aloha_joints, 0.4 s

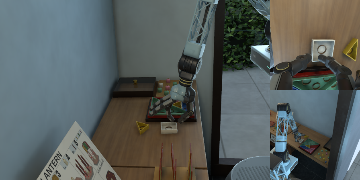R joints -26 41 -5 123 -38 4 63, 614 194 858, 24 -1 -97, 97 -5 24, 16, tips 0 -21 176, 30 125 157, 0 18 178, -30 124 157. Torso joints 570. Base. Camera 763 1536 1551, 3 -93 -37, -100 0 -6
[-0.457, 0.717, -0.085, 2.151, -0.659, 0.078, 1.106, 0.10, 0.000, -0.021, 0.176, 0.030, 0.125, 0.157, 0.000, 0.018, 0.178, -0.030, 0.124, 0.157, 0.570, 0.000, 0.000, 0.000]

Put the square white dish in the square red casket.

[-0.498, 0.770, -0.132, 2.142, -0.649, 0.024, 1.115, 0.05, 0.000, -0.016, 0.176, 0.030, 0.125, 0.157, 0.000, 0.012, 0.178, -0.030, 0.124, 0.157, 0.570, 0.000, 0.000, 0.000]
